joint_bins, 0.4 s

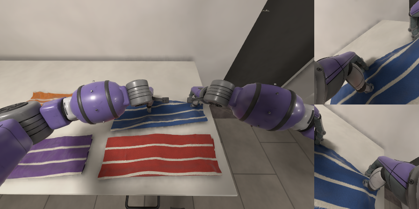R joints 83 51 -77 111 30 -65 69, 532 -169 816, 2 2 -100, 100 0 2, 1, tips 17 43 121, 20 58 125, 4 58 124, -13 54 122. L joints 85 30 -79 106 26 -80 76, 526 35 819, 1 -2 -100, -100 0 -1, 46, tips 15 -17 124, 21 -77 126, 4 -77 126, -12 -78 122. Torso joints 406. Base. Head 0 52. Camera 170 0 1279, 62 0 -79, 0 -100 0

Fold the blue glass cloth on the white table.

128 128 128 128 128 128 128 0 128 128 128 128 128 128 128 128 128 128 128 128 126 128 127 127 125 130 129 117 129 127 128 128 129 128 128 129 128 128 129 128 128 128 128 128 128 128
